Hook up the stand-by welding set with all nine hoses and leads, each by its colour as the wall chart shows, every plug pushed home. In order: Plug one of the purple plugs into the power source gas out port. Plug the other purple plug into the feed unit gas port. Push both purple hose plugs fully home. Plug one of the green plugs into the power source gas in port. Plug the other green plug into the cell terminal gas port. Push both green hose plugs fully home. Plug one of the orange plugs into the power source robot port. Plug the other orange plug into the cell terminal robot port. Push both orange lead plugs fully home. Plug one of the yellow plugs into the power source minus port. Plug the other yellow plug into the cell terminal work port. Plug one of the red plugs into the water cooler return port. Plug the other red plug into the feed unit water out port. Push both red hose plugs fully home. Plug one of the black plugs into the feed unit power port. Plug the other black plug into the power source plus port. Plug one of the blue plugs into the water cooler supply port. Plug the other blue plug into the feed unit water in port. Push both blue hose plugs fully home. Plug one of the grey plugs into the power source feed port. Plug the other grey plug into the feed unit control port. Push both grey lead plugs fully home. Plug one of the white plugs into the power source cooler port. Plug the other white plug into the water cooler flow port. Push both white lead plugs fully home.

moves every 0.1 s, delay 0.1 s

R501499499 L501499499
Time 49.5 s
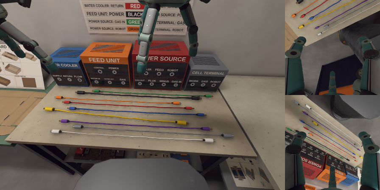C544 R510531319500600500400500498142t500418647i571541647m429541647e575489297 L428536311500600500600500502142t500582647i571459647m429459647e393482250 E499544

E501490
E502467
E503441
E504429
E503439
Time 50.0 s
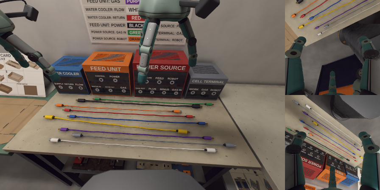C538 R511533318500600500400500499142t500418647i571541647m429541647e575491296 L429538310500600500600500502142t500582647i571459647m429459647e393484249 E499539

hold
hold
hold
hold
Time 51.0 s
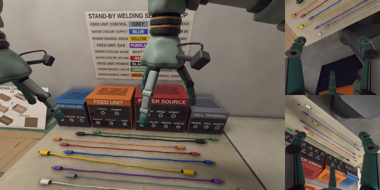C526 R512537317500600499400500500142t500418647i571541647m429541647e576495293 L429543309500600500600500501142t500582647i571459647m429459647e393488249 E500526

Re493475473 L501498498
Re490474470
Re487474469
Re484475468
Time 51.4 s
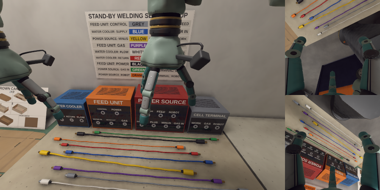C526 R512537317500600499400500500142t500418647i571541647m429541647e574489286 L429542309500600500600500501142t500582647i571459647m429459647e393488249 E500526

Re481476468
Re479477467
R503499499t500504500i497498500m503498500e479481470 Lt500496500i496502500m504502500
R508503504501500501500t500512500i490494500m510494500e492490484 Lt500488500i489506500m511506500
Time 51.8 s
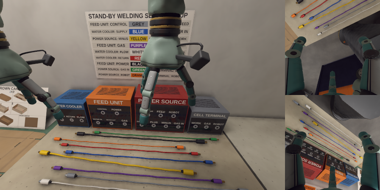C526 R512537317500600499400500500142t500418647i571541647m429541647e569481276 L429543309500600500600500501142t500582647i571459647m429459647e393488249 E500526

R514508510502500502500i490494500m510494500e511503502 Lt500488500i490506500m510506500
R525517520504499505500t500510499i491495499m509495499e532515517 Lt500490500i491506500m509506500
R536526528505498508500t500507500i491495500m509495500 Lt500494500i491506500m509506500
R546538533505496512500t500506500i490495500m510495500 Lt500495500i490506500m510505500
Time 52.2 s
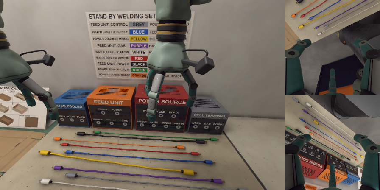C526 R517541322496600502400496499117t500433646i558533647m442533647e574481275 L430543310500600500600500501117t500567647i558467647m442467647e394488249 E500526

R551548533505494516500t500505500i490494500m510494500 Lt500495500i490505500m510505500
R551558527506491523500t500506500i490494500m510494500 Lt500494500i490505500m510505500
R546563520507489530500t500507500i490494500m510494500 Lt500493500i490505500m510506500
R534560511509489536500t500508500i490494500m510494500 Lt500492500i490506500m510506500
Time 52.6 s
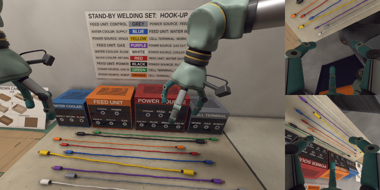C526 R530555331480598506402480492097t500439647i547527647m453527647e591490279 L429542309500600500600500501097t500561647i547473647m453473647e393488249 E500526

R522551505511491540500t500508500i490494500m510494500 Lt500491500i490506500m510506500
R509536502514494541500t500509500i490494500m510494500 Lt500491500i490506500m510506500
R500520504517498541500t500509500i489494500m511494500 Lt500491500i489506500m511506500
R496504510520503539500t500509500i489494500m511494500 Lt500491500i489506500m511506500
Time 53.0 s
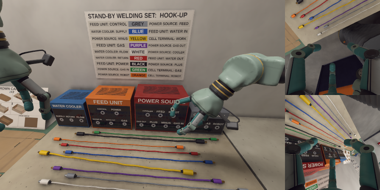C526 R535570333442580512419445479072t500449647i536520647m464520647e619515280 L429542309500600500600500501072t500551647i535479647m465479647e392488249 E500526

R497491518523508537500t500512500i489494500m511494500 Lt500488500i489506500m511506500
R502480529526514534500t500512500i494496500m506496500 Lt500488500i495503500m505503500
R509473538527519529500t500512500i495497500m505497500 Lt500487500i495503500m505503500
R515471542526522522500t500512500i496498500m504498500 Lt500487500i496502500m504502500
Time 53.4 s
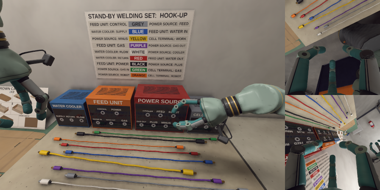C526 R534568340419547533443424468047t500463647i525514647m475514647e633535274 L429542309500600500600500501048t500537647i525485647m475485647e393488249 E500526

R518471541523522516500t500503499i494497498m506497498 Lt500496499i494504498m506504498
R519472538521522512500t500502500i498499500m502499500e488459496 Lt500497500i498501500m502501500
R524473536519522508500t500505499i495497498m505497498 Lt500494498i493504497m507504497
R532476538518525504500t500516495i484491492m516491492e483457500 Lt500484495i484510492m516510492
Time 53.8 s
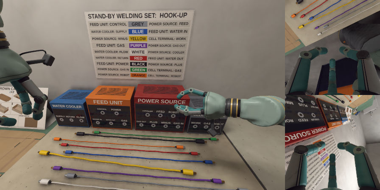C526 R538559354423521559449423462036t500470646i520512646m480512646e634535270 L429542309500600500600500501035t500529647i521488646m479488646e392488249 E500526

R541480541518529500500t500504500i501501500m499501500e488473502 Lt500499500i499501500m501501500
R549486540516532496500t500505499i495497498m505497498e492488505 Lt500502502i506497503m494497503
R555493539513535492500t500495503i510505505m490505505e494495507 Lt500506503
R561502535509538487500e495498508 Li506496502m494496502
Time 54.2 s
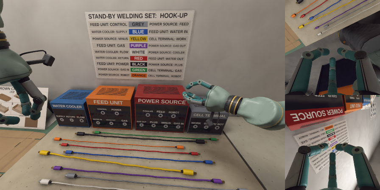C526 R553552368447507584437430466021t500479645i515509644m485509644e630524270 L429543309500600500600500500030t500525647i519489646m481489646e393488249 E500526

R565510529504539482500e493498510
R566519520499538476500e493497510
R564525512493536472500t500499500i501501500m499501500e492495511
R559530503488532469500e491494511
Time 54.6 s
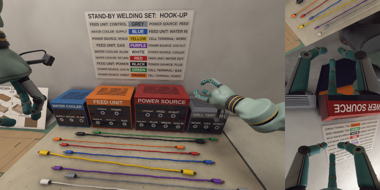C526 R574557377485512598416447493033t500475647i521512647m479512647e629523272 L429542309500600500600500501034t500525647i521487647m479487647e393488249 E500526

R553533496483528468500e490495513
R546534489479523467500e491496512
R540534483475519467500e492499513
R533532478472514467500e494501511
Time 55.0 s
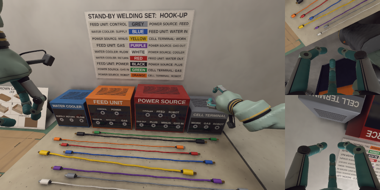C526 R589566376515527595406475522034t500475647i521512647m479512647e627522274 L429542309500600500600500501034t500525647i522487647m478487647e393488249 E500526

R526531475469510467500e495505513
R520528473467506468500e495507513
R515525471466502469500e496509513
R510522471465498470500e497511513
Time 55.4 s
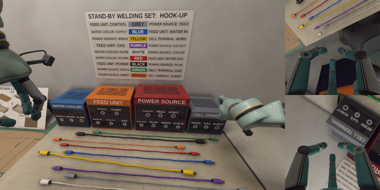C526 R599577368537545581407517533034t500475647i521512647m479512647e626524277 L429542309500600500600500500034t500525647i522487647m478487647e393488249 E500526

R506518470465495472500e497512513
R502515471464492473500e498514514
R500512471464489474500e497514514
R497509473464486476500e494508513
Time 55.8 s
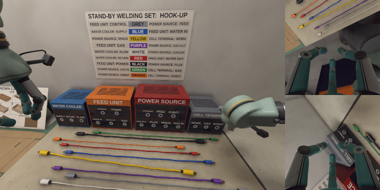C526 R601583359550559564417553515034t500475647i521512647m479512647e625527280 L429542309500600500600500501034t500525647i522487647m478487647e393488249 E500526

R494506474464483477500
R492503478468483480500
R492501481472484483500
R493500486478487487500
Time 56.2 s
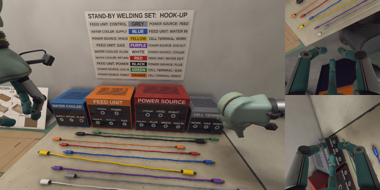C526 R599586351556568548435572475034t500475647i521512647m479512647e623527284 L429542309500600500600500501034t500525647i522487647m478487647e393488249 E500526

R494499489483489490500
R496499493489493494500
hold
hold
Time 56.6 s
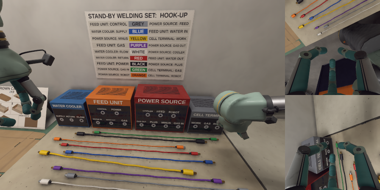C526 R598586348557570543444572459034t500475647i521512647m479512647e621525285 L429542309500600500600500501034t500525647i522487647m478487647e393488249 E500526

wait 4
R500497498 L500498498
L500498497
hold
hold
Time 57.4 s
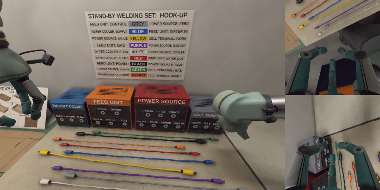C526 R598586348557570543444572458034t500475647i521512647m479512647e621524285 L429542309500600500600500501034t500525647i522487647m478487647e393488249 E500526

hold
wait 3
L500499499501500499500
L499499499501499498500
L499499499502498496500e496501496
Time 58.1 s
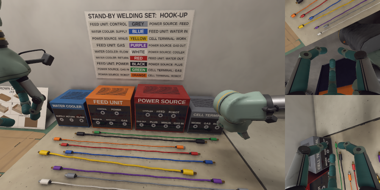C526 R598585348557570543444572458034t500475647i521512647m479512647e621524285 L429542309500600500600500501034t500525647i522487647m478487647e393488248 E500526

L499499498503497494500
L499499498504497491500e493503490
L499499498505496489500e490505487
L500499499505495487500e489506485
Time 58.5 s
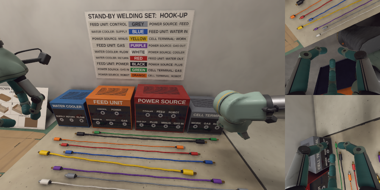C526 R598586348557570543444572458034t500475647i521512647m479512647e621525285 L429542309505600503600494503034t500525647i522487647m478487647e391489246 E500526

L501498500506494484500e487509483
L502496501507493482500e484511481
L502495502508491479500e482514479
L502493502509490477500e480516477
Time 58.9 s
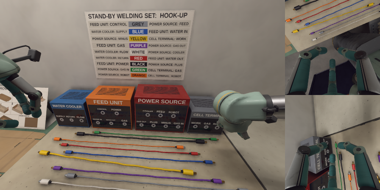C526 R598586348557570543444572458034t500475647i521512647m479512647e621525285 L430542310523597510597477508034t500525647i522487647m478487647e385493239 E500526

L503491504510489474500e479519476
L503487505511488472500e478521475
L503484508511486469500e477524475
L502480510510484466500e476528476
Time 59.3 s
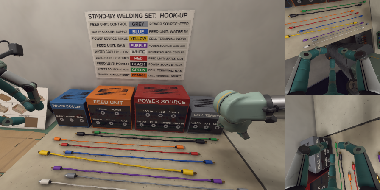C526 R598586348557570543444572458034t500475647i521512647m479512647e621525285 L432540311542588522588454514034t500525647i522487647m478487647e381497233 E500526

L500477512510483464500e476531477
L496473514510481461500e476535478
L492470516509480459500e476538480
L487468518507479456500e475541482
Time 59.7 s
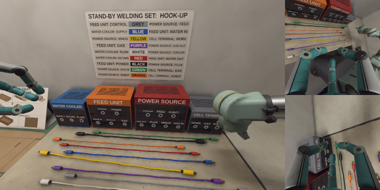C526 R598586348557570543444572458034t500475647i521512647m479512647e621525285 L433533316565565540562424521034t500525647i522487647m478487647e374506225 E500526

L481468520505478454500e476543486
L475470522503477453500e477545489
L469474524500476451500e478548493
L465480526497476450500e479550498
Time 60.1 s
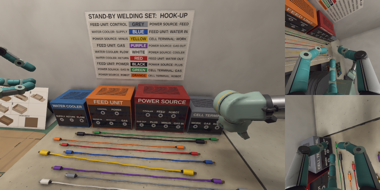C526 R598586348557570543444572458034t500475647i521512647m479512647e621525285 L427521323575522562508403524034t500525647i522487647m478487647e365522219 E500526

L461489528493477450500e480551503
L459499531489478450500e482550509
L460511533485479451500e484550514
L465524535481480452500
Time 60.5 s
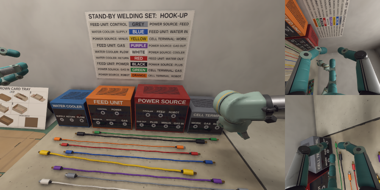C526 R598586348557570543444572458034t500475647i521512647m479512647e621525285 L416517331564493577459412526034t500525647i522487647m478487647e360533219 E500526

L472537535477482454500
L482550535473484457500e491543529
L492560534470485461500e494539535
L503569531467487466500e495536538
